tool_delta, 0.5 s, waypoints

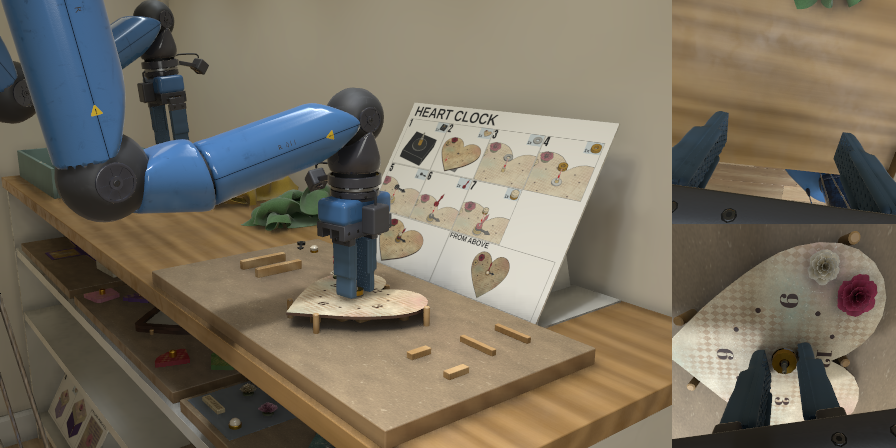R 23 324 924, 0 100 0, 68 0 74, 26. L -321 192 1403, 8 100 2, 54 -3 -84, 94. Base. Camera 384, 0 25 97, 100 1 0

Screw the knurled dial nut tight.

R500500501500500382500 L500500500 B500500500
